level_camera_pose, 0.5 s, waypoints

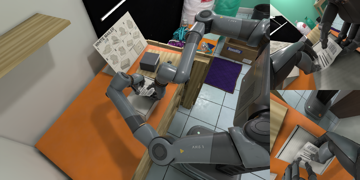R -6 665 454, -67 62 41, 44 78 -44, 21, tips 17 29 123, 25 65 125, 6 68 125, -14 65 121. L -73 686 500, -3 100 7, -55 4 -83, 24, tips 17 -26 124, 25 -67 125, 6 -67 125, -14 -68 121. Camera 1641, -12 81 57, 99 14 0
R498666364433562541544578456021t500500500i500500500m500500500r500500500 L482671375497600507445504417024t500500500i500500500m500500500r500500500

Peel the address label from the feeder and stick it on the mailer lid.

R504666360433562541545578457019i500499500m500498500 L482674375498600507445505417025t500502501
